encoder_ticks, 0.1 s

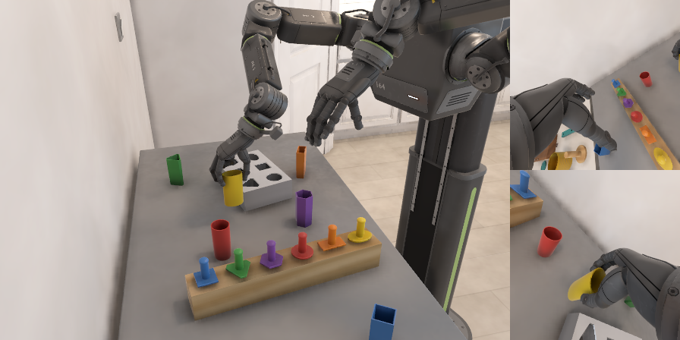R joints 103 17 -121 95 60 -63 101, 578 -41 124, 0 0 -100, 98 -17 0, 42, tips 13 13 104, 21 66 105, 5 68 105, -8 33 52, -18 33 47. L joints -23 131 33 119 93 -52 59, 498 237 331, 0 0 -100, -100 0 0, 81, tips 13 10 103, 18 -89 104, 3 -90 105, -11 -90 102, -24 -88 86. Torso joints 778. Base. Camera 900 760 610, -38 -79 -47, -89 45 -4
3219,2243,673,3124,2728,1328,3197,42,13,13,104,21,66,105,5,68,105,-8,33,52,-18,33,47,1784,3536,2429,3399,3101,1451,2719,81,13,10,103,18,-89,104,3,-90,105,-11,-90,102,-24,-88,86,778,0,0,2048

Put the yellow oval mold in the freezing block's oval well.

3263,2324,665,3205,2721,1405,3079,27,14,27,101,20,59,105,5,60,103,-8,33,51,-17,33,45,1783,3536,2429,3398,3101,1452,2719,81,13,10,103,18,-89,104,3,-90,105,-11,-90,102,-24,-88,86,778,0,0,2048
